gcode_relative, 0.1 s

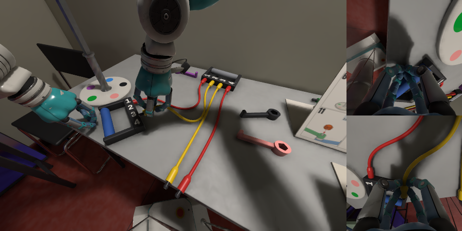R 397 14 65, 8 18 -98, -97 25 -3, 15, tips 0 -13 122, 13 0 122, 0 16 122, -17 0 122. L 408 207 20, 17 -28 -94, 93 36 6, 4, tips 0 9 123, 6 0 124, 0 -8 125, -5 0 121. Base. Head -8 48. Camera 155 -11 295, 66 -9 -74, -14 -99 0

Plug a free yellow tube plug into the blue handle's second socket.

T1 G91 G1 X19.0 Y0.9 Z-4.7 A0.1 B0.8 C-2.1 S0.0
T1 M100 (ring) 0.9 0.0 -0.9
T2 G91 G1 X0.0 Y0.0 Z0.0 A0.0 B0.0 C0.0 S0.0
